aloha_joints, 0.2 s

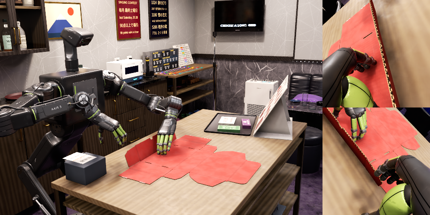R joints 75 68 -71 135 72 -64 45, 382 -160 106, -8 15 -99, 89 45 0, 72, tips 15 4 125, 21 92 126, 4 91 125, -12 91 122, -27 91 108. L joints 55 30 -51 89 81 -76 -38, 498 74 15, 2 -1 -100, -15 99 -2, 96, tips 14 10 123, 21 -102 126, 3 -102 124, -12 -103 122, -28 -102 104. Torso joints 348. Base. Camera 1269 -1194 592, -51 83 -25, 85 52 -3
[0.955, 0.530, -0.882, 1.560, 1.406, -1.321, -0.658, 1.00, 0.014, 0.010, 0.123, 0.021, -0.102, 0.126, 0.003, -0.102, 0.124, -0.012, -0.103, 0.122, -0.028, -0.102, 0.104, 1.309, 1.182, -1.235, 2.350, 1.255, -1.116, 0.792, 0.75, 0.015, 0.004, 0.125, 0.021, 0.092, 0.126, 0.004, 0.091, 0.125, -0.012, 0.091, 0.122, -0.027, 0.091, 0.108, 0.348, 0.000, 0.000, 0.000]

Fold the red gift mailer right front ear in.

[0.944, 0.521, -0.902, 1.536, 1.395, -1.325, -0.671, 1.00, 0.015, 0.009, 0.124, 0.021, -0.102, 0.126, 0.005, -0.102, 0.126, -0.013, -0.103, 0.122, -0.028, -0.102, 0.104, 1.310, 1.181, -1.235, 2.347, 1.257, -1.116, 0.790, 0.70, 0.015, 0.009, 0.124, 0.021, 0.087, 0.126, 0.004, 0.088, 0.125, -0.012, 0.090, 0.122, -0.028, 0.092, 0.108, 0.347, 0.000, 0.000, 0.000]
